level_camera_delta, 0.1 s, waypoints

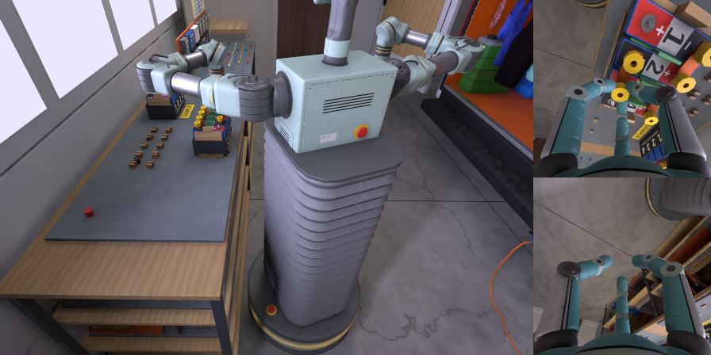R 472 498 1206, 0 100 0, -100 0 -2, 34, tips 0 -25 146, 22 12 147, -22 12 147. L -192 562 1126, 0 100 0, -62 0 -78, 20, tips 0 14 146, 16 -9 146, -18 -10 146. Base. Camera 729, 1 64 77, 100 -1 0

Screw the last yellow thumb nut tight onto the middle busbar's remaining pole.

R500500500500500499501t500500500i500501500m499500500 L500504500500501500485t499493497i489505495m513506494 B500500500
